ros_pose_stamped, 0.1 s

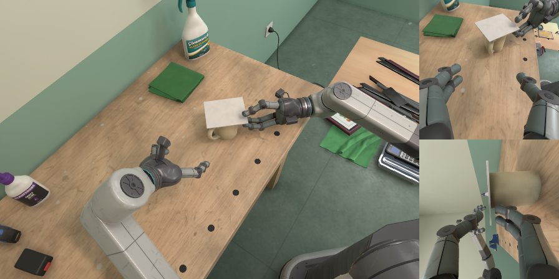R 543 319 99, 1 100 -2, -1 -2 -100, 20, tips 0 -19 146, 12 18 147, -12 18 147. L 431 511 135, 61 -44 -66, -59 -81 0, 98, tips 0 58 146, 12 -57 147, -12 -57 147. Camera 94 457 726, 54 -2 -84, -16 -99 -7
right_pose: {position: {x: 0.5435, y: 0.3191, z: 0.0989}, orientation: {x: -0.715, y: 0.005, z: -0.001, w: 0.699}}
right_gripper: {position: 0.0198}
right_thumb: {thumb_x: 0.0000, thumb_y: -0.0190, thumb_z: 0.1455}
right_index: {index_x: 0.0115, index_y: 0.0179, index_z: 0.1466}
right_middle: {middle_x: -0.0115, middle_y: 0.0179, middle_z: 0.1470}
left_pose: {position: {x: 0.4306, y: 0.5111, z: 0.1347}, orientation: {x: 0.865, y: -0.282, z: 0.394, w: 0.127}}
left_gripper: {position: 0.0981}
left_thumb: {thumb_x: 0.0000, thumb_y: 0.0584, thumb_z: 0.1456}
left_index: {index_x: 0.0115, index_y: -0.0571, index_z: 0.1469}
left_middle: {middle_x: -0.0115, middle_y: -0.0565, middle_z: 0.1470}

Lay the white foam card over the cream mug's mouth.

right_pose: {position: {x: 0.5433, y: 0.2853, z: 0.1056}, orientation: {x: -0.722, y: 0.004, z: -0.002, w: 0.692}}
right_gripper: {position: 0.0345}
right_thumb: {thumb_x: 0.0000, thumb_y: -0.0286, thumb_z: 0.1455}
right_index: {index_x: 0.0115, index_y: 0.0274, index_z: 0.1466}
right_middle: {middle_x: -0.0115, middle_y: 0.0274, middle_z: 0.1470}
left_pose: {position: {x: 0.4306, y: 0.5108, z: 0.1348}, orientation: {x: 0.865, y: -0.282, z: 0.394, w: 0.127}}
left_gripper: {position: 0.0989}
left_thumb: {thumb_x: 0.0000, thumb_y: 0.0595, thumb_z: 0.1455}
left_index: {index_x: 0.0115, index_y: -0.0568, index_z: 0.1468}
